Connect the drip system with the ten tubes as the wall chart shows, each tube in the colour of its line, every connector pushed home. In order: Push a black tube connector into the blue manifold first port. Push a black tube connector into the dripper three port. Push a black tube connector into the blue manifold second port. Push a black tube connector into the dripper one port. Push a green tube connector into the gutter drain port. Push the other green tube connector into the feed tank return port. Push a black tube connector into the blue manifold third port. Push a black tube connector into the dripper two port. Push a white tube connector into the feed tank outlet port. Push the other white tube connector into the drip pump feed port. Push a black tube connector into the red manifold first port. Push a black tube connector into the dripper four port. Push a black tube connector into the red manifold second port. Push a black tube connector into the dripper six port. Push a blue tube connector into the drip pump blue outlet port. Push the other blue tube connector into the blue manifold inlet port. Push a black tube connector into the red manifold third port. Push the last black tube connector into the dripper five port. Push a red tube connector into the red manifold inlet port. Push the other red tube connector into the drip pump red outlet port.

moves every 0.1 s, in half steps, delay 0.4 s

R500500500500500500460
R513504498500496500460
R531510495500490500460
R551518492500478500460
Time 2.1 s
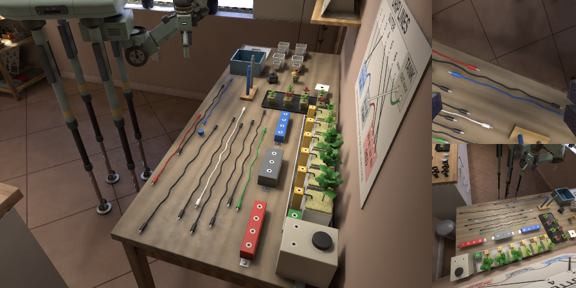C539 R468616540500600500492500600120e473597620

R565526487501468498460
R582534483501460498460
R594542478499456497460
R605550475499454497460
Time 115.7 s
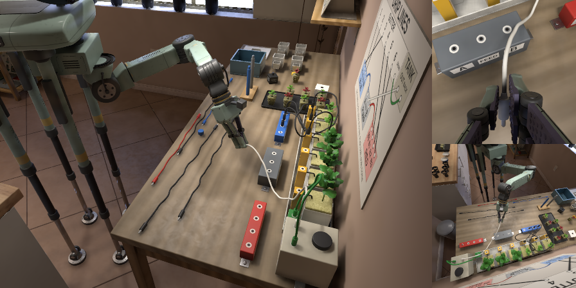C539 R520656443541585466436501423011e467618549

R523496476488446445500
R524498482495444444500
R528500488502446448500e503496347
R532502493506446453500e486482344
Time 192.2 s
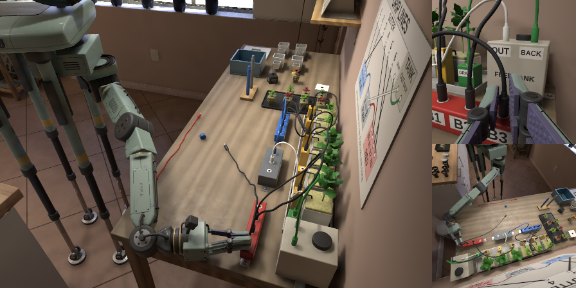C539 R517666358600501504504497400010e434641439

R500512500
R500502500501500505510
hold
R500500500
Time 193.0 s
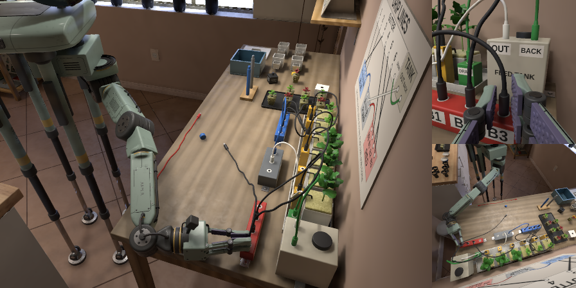C539 R517666358600502504504498400019e435640440

R457484510498504515500
R452484523500510532500
R458482540502518548500e576398588
R468484551504526558500e585406616
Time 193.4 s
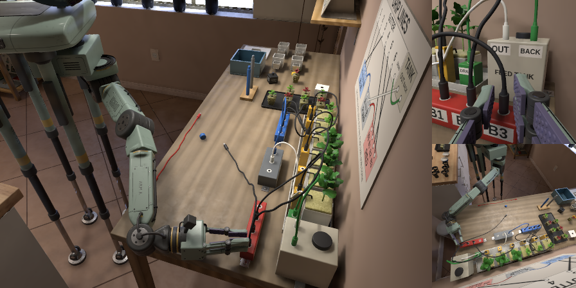C539 R515665358600503504504498400021e435639440

R476484569509536568500
R478488586514542571500e587442666
R485486605520544569500e583484673
R494486622525546568500e563500663
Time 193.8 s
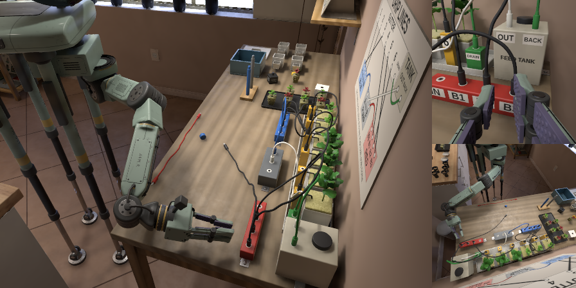C539 R505662364595529494494499400021e445621451

R499490629530544564500e540508639
R502492635532544560500
R508496634535542555500
R510500635538542550500
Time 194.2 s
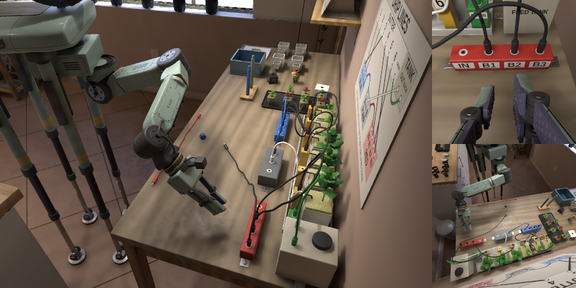C539 R501659384564572476464501407021e464608485

R512504634538540543500
R516506636534540533500
R519510636525542521500
R520514629515542511500
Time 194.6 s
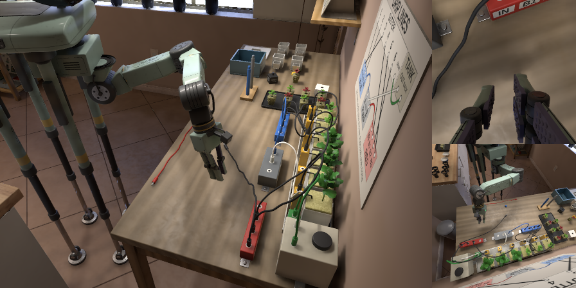C539 R502657413521596483436501424021e470610510

R520522618507536504500
R517530598503528502500
R513538565502518501500
R508542542502508501500
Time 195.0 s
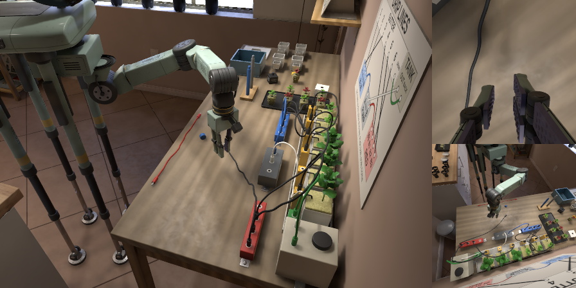C539 R504659438500600500417500444021e471613521

R504528521502502501500
hold
R500500500
hold
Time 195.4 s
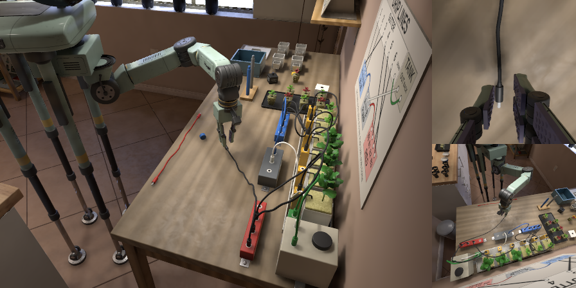C539 R508666460499600503407500463021e469617538

R500502500500500500497
R501514498500502500500
R503526499500504500500
R503532499500504500500
R500534500
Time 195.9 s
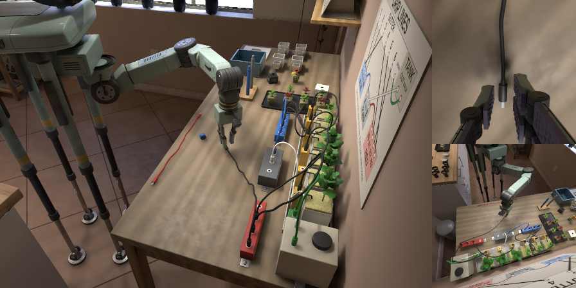C539 R508668462499600503407500464021e469618540

R500526500
R500514500500500500482
R500506500
R500502500
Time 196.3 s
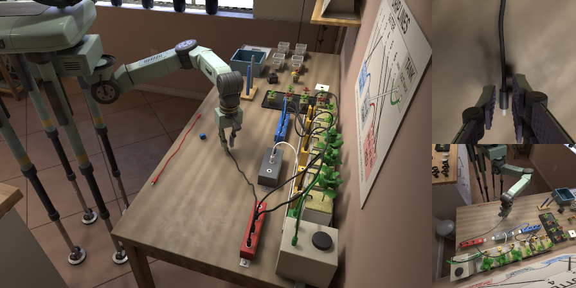C539 R509673462499600503406500466018e470621540

hold
hold
R500502500
hold
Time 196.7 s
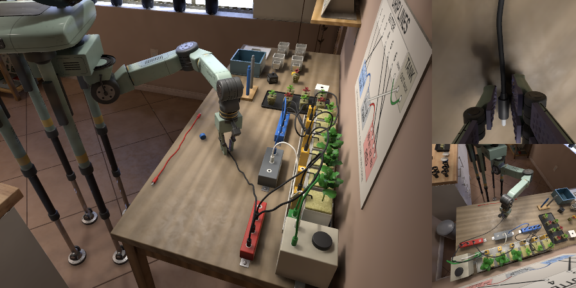C539 R509676461499600503406500466013e470622541

hold
R502480497
R502456492498498499500
R504436477495492497500
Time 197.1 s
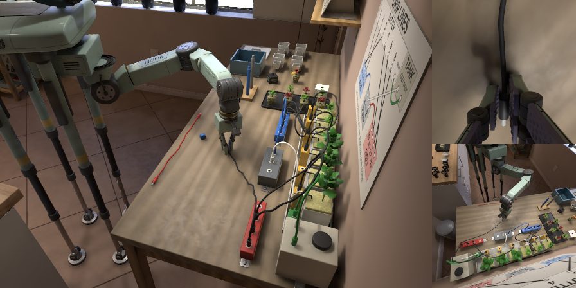C539 R509677462499600503406500466010e470622541

R509430461490482494500
R514430444477468489500e497482489
R519436435464456479500
R521446431457452470500
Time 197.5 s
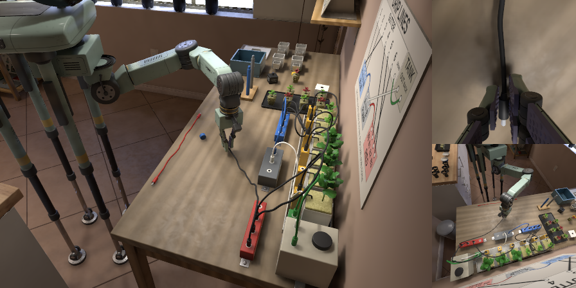C539 R509670460499600502407500464010e470620540

R525454429457452466500
R529460429460452461500
R533466427463452456500e495482493
R535470428467452453500e510504471
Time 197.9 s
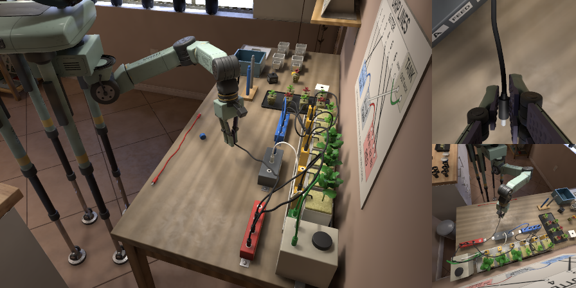C539 R513656448513598484419501441010e469616538

R536474431471452451500e514504448
R540480435475452448500e517508427
R542482439481452445500e520520405
R547488446486452444500
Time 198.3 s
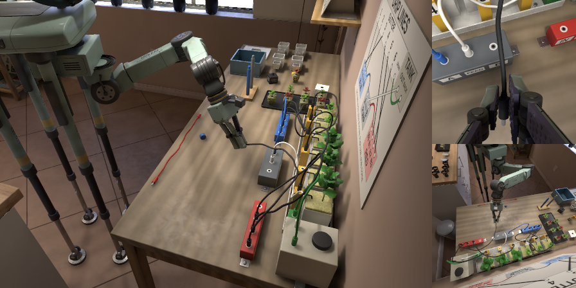C539 R519647432549582470446501416010e467611538

R549492452491452444500
R552492463496452442500e490508362
R558494471501450443500e479518356
R568498482505454455500e469522362
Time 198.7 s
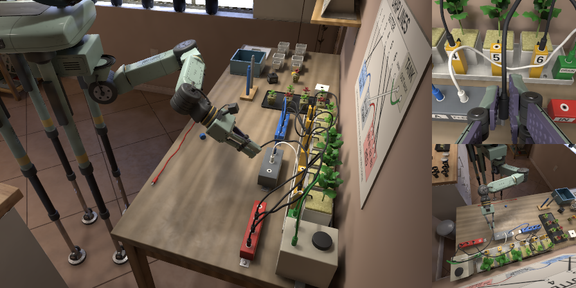C539 R528643419584552482480499402010e471614523

R579504491507460467500e464532371
R577502503504474481500
R571504513502490492500
R563506518501498498500
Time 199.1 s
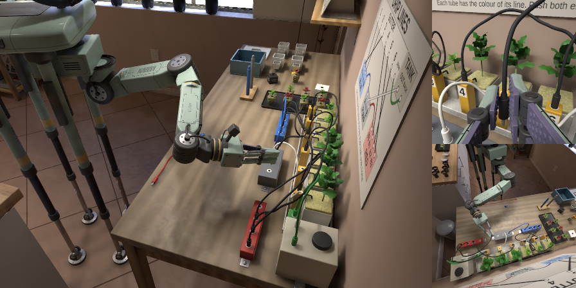C539 R541642411598515515516498401010e470617494

R547506515e500508496
R526504508
R510500503
R502502501
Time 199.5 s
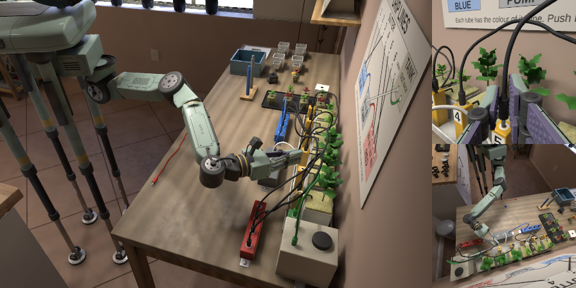C539 R557642412595503532532498405010e464624475

hold
hold
R500508500
R500516500
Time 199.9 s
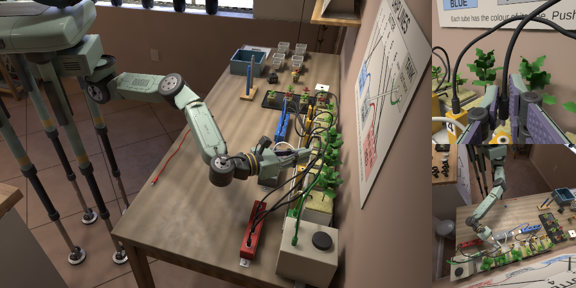C539 R562643414595503531531498405010e464625474

R498522499
R498520499
R500518500
R500516500
R500514500
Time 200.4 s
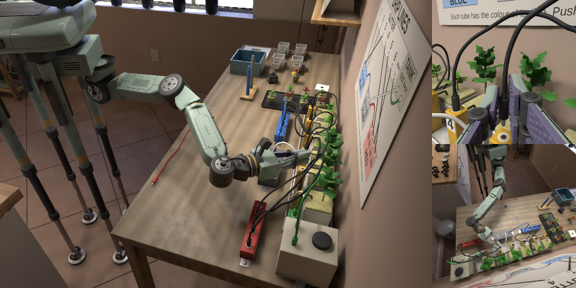C539 R562644414595503531531498405010e464626474

R500514500
R500518500
R500522500
R500526500
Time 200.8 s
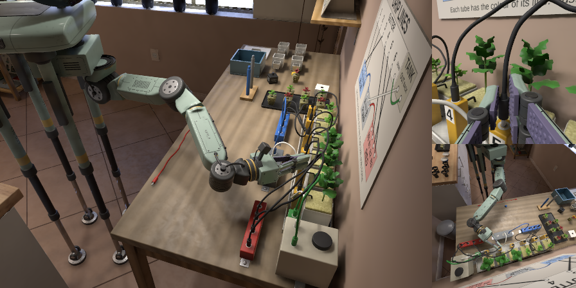C539 R562649414595503531531498405010e465628474

R500532500
R500532500
hold
hold
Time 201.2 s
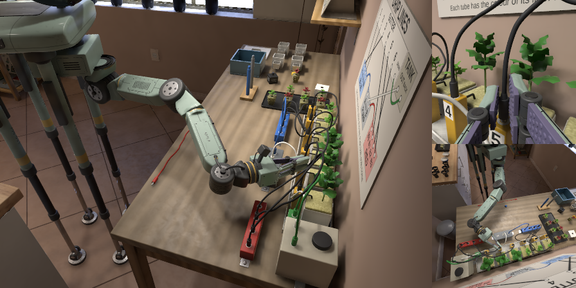C539 R562650414595502531531497405010e465630473

R500512500
R500504500501500505514
R500502500
hold
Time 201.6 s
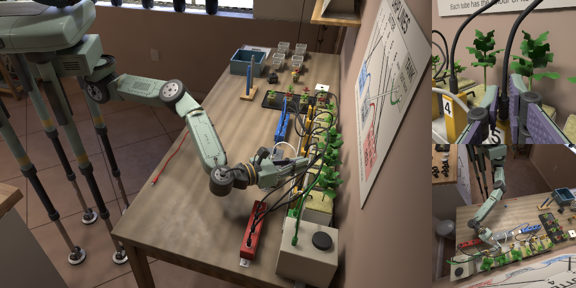C539 R562652414595501531531497405010e465631473

hold
R497498501499500502497
R485494498498502503500
R468488495498504508500
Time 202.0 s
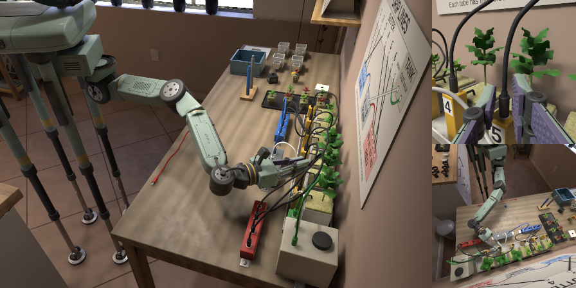C539 R562652414595502531531498405021e465630474

R446484494494510518500
R430484494491516532500
R419486500490522550500
R414492505491528564500
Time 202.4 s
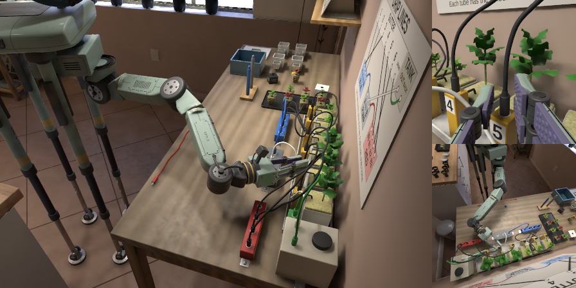C539 R559651413595505530530498405021e465629475

R410492512492532574500e515468601
R406486519496534579503e513488589
R395470525500528576500
R380456528504520574500
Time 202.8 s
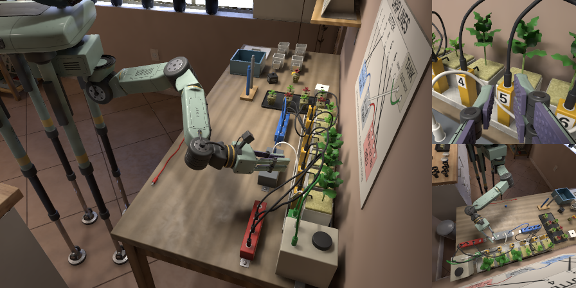C539 R544649412593533515517499401021e468617488

R370454524505512572500
R368458521505504575500
R373476519506494582500
R382496517506486582500e501506470
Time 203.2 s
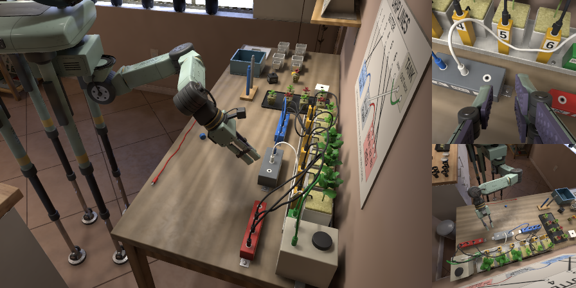C539 R522644417563578496494500400024e470611507

R386522513503472567500e506516501
R385538512499454546500
R387552511497434526500
R394560508498420511500
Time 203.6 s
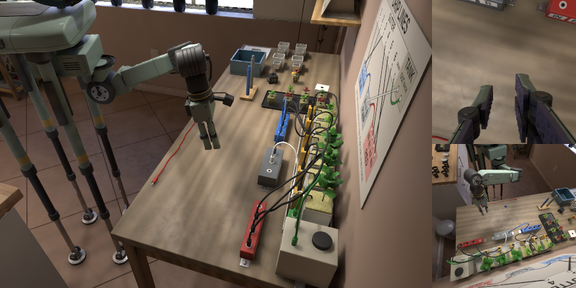C539 R497636421519598497493499400024e469609506

R404564507500414504500e503508555
R418564506502414501500e501506542
R438564503507424495500e495488516
R455564502515440490500e490472485
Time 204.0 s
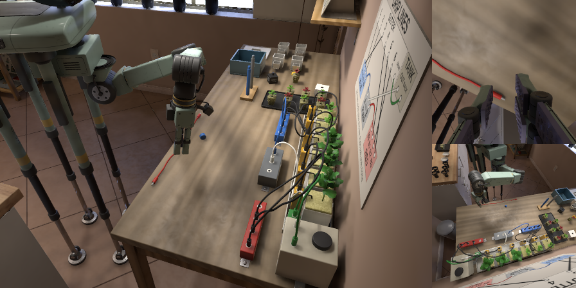C539 R469646424485599494532499405024e471613512

R467560502515454490500
R477552503510466494500
R487530502504482498500
hold
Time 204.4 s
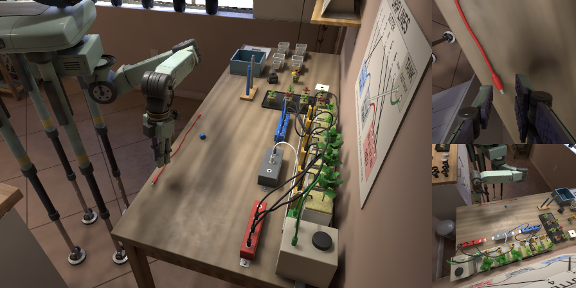C539 R453659425493599491579500439024e471612520

hold
hold
hold
hold
